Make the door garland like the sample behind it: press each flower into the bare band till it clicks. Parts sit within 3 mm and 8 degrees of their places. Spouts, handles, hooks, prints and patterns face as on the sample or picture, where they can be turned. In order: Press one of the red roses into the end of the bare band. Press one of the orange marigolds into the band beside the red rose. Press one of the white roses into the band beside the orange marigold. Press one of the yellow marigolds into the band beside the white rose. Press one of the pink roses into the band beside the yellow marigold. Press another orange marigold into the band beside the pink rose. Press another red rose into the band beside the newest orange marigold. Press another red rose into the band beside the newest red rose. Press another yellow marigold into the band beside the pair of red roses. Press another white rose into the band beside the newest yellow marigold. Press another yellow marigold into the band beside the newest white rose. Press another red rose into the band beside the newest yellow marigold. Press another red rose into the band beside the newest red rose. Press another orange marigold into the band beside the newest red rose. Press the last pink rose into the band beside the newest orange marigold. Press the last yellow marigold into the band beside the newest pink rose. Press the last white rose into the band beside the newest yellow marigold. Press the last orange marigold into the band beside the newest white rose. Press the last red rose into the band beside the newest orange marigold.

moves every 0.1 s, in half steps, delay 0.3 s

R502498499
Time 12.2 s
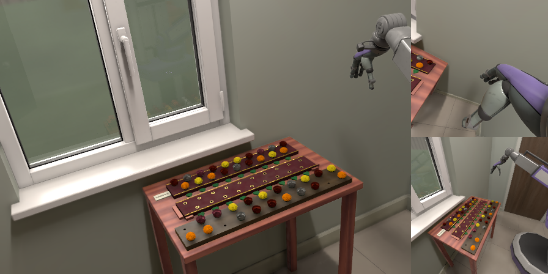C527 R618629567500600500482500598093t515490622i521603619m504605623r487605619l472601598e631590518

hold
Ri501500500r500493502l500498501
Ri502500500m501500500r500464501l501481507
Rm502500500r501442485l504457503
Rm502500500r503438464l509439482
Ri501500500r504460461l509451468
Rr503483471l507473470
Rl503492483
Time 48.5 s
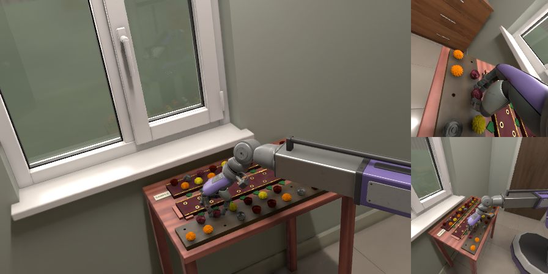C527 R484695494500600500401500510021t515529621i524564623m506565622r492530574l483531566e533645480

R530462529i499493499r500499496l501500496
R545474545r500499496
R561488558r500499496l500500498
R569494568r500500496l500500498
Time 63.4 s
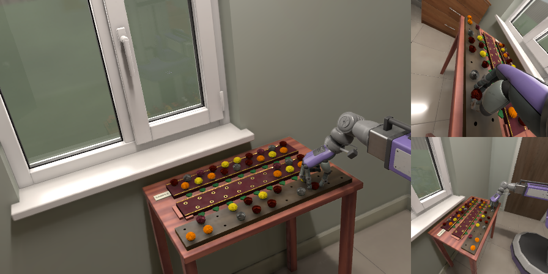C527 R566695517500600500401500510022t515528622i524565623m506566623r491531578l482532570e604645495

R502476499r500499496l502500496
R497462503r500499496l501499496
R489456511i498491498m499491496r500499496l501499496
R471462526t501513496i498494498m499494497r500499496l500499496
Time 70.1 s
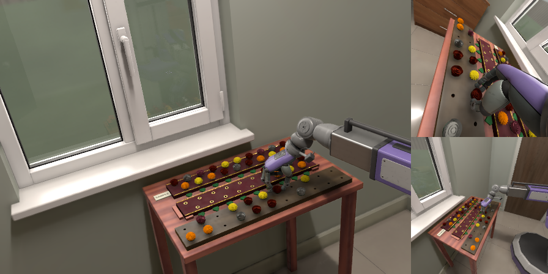C527 R535695517500600500401500510023t515528623i524568623m507566624r491532579l482532570e578645498

R502498499t502520493i499493498m499490496l501499496
R502488499t502519494i499492498m499490496r500499496
R503476501t501516495m500490497r500499496l501499496
R500460506t501512497i499494499m500492498r500499496l501500496
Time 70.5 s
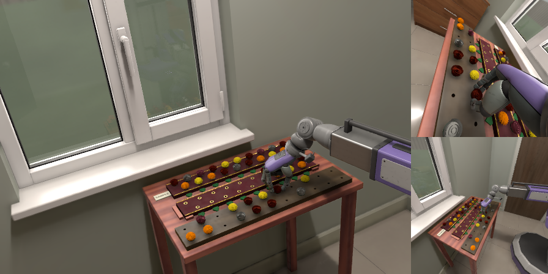C527 R535695517500600500401500510021t515528622i524565623m506565623r491531577l482532568e578645498

R496454517r500499496l501500496
R485462540m500492497r500499496l501500496
R478476560r500499496l501500496
R474492572r500499496
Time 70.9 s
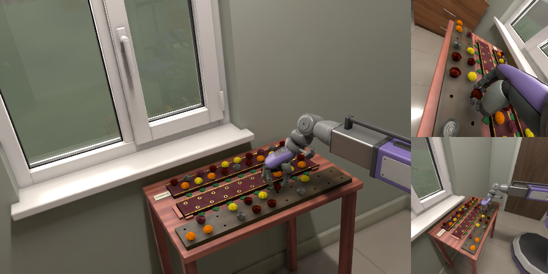C527 R535690518500600500401500510021t516529622i524564623m506565623r492530572l483531563e577640499

R475504569t501514496r500499496l500500497
R483518551t501516494i499493498m499491496r500500496
R492528529t501518494i498492498m499490496r500500496
R497526510t501519493
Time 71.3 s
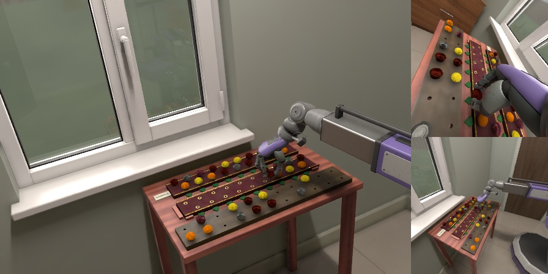C527 R530686530500600499401500510021t516528622i524564623m506565623r492529568l484531559e571638512

R499516503t500513496i499495499m500492497r500500497
R502506499
hold
Ri499494499
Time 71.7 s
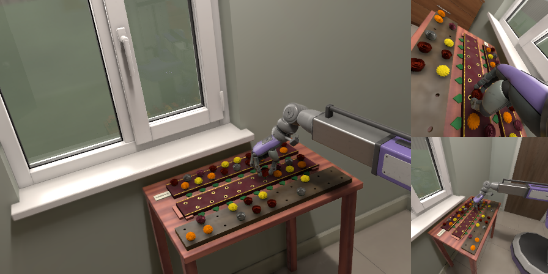C527 R527691536500600499401500510020t516529622i523564623m506565623r492528565l483531557e570642516

hold
hold
R501498497t501518494i499491498m500489496
R501500497t501519493i498490497m500488495
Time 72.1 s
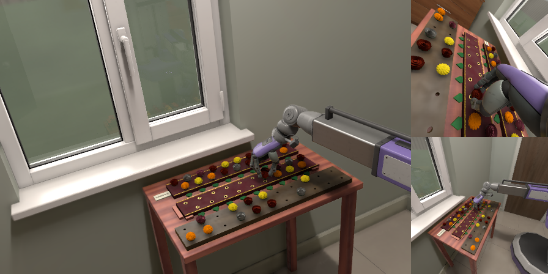C527 R528692536500600500401500510021t516529622i524565623m506565623r492528564l483531556e570642516

R503502497t501520493
R503504497
R502506499i499491498
R502506499
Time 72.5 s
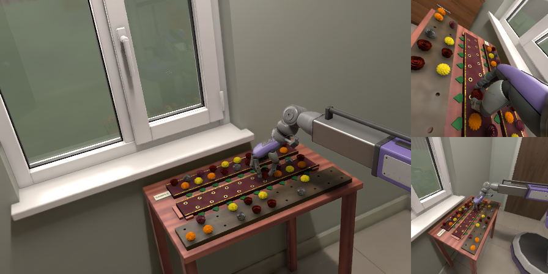C527 R528692536500600500401500510020t515529622i524564623m507565623r492528564l483531556e570643516

R502506499
R502506499
R502508499
R502508499
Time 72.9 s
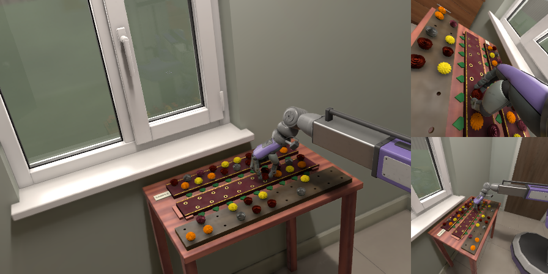C527 R528694535500600500401500510020t515529622i524564623m507565623r492528564l483531556e570644516

R502508499
R502510499t502523491i498490497m499487494
R502510499t502525490i498488497m499485494
Rt503527488i498487496m499484493
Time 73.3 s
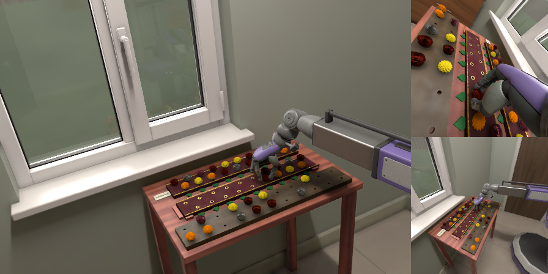C527 R528695536500600500401500510020t515529622i524564623m507565623r492528564l483531556e570646516

hold
Rt503527489
hold
Rt502521493i498491498m499488496
R502502499t501507498i499497500m500496499r500500499
R502498499t500499500i500501500m500501500r500499500l499500500
R502496499r499500500l500500499
R502494499m500501500r500500499l501500500
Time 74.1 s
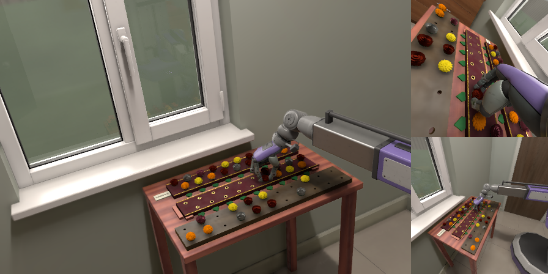C527 R528696536500600500401500510020t515529621i524564623m507565623r492528564l483531556e570646516

R504486499t500500499i500501500r500501500l501500500
R504476499t500498500i500503500m500503500
R509466496t500493500i500508500m500508499r500500503l500500504
R521466494t500490500i500511500m500511499r500499505l500500505
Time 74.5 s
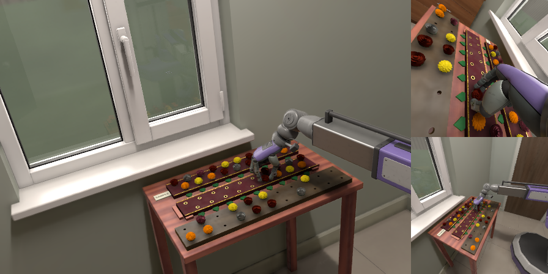C527 R528695536500600500401500510024t515527622i525565623m507567623r492528565l483531556e570645516

R547472489t500492500i499509500m500509500r499502509l499500509
R573478483r499502507l499500506
R595486479l499501508
R604494475i500501500r500501503
